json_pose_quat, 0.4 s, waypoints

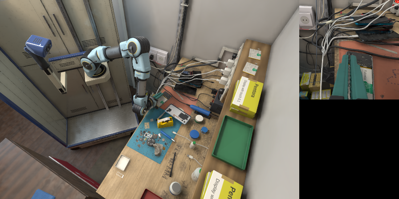R 563 -397 42, 75 54 -38, 58 -81 0, 3. Camera 317 -1052 970, 14 56 -82, 96 -28 -3
{"arm": {"position": [0.563, -0.397, 0.042], "rotation": [0.172, -0.791, -0.252, -0.531], "gripper": 0.003}}

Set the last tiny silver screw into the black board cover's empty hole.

{"arm": {"position": [0.564, -0.396, 0.037], "rotation": [0.178, -0.785, -0.256, -0.536], "gripper": 0.005}}
